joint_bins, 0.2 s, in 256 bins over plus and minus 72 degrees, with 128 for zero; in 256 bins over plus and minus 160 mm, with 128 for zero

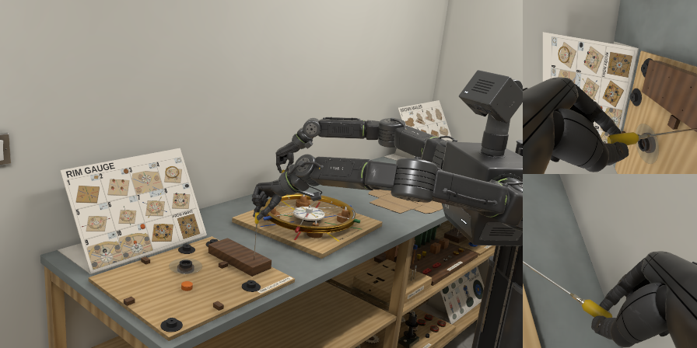R joints 97 77 -102 61 97 -49 -7, 536 -627 121, 0 -1 -100, 98 -20 0, 2, tips 13 28 104, 14 48 105, 6 38 53, -9 36 47, -17 33 44. L joints 106 13 -113 70 78 -36 -4, 697 -8 189, 53 25 -81, -44 90 -1, 2, tips 13 -28 105, 14 -47 106, 6 -37 53, -9 -35 48, -18 -35 43. Torso joints 714. Base. Camera 868 1452 787, -11 -94 -31, -99 10 7

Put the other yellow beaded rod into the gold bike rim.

128 128 128 128 128 128 128 0 128 128 128 128 128 128 128 128 128 128 128 128 128 128 128 126 129 131 127 130 127 136 0 128 128 128 128 128 128 128 128 128 128 128 128 128 128 128 128 128 128 128
